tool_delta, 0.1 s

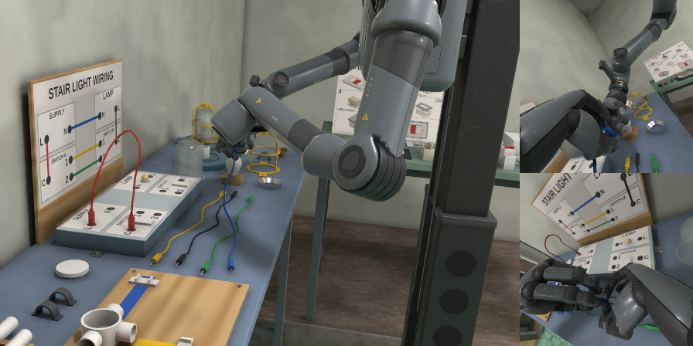R -30 377 1365, 19 39 -90, -89 47 2, 0, tips 17 34 108, 25 55 109, 6 44 65, -13 42 58. L -31 349 1348, 8 81 59, 21 56 -80, 27, tips 17 -25 124, 26 -69 125, 6 -69 125, -13 -40 67. Base. Camera 1366, 2 30 95, 100 -6 0

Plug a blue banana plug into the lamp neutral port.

R500500500t501504498i500496498m500500500r500500500 L500500503500500500491t500495500i500505500m500505500r500500500 B500500500
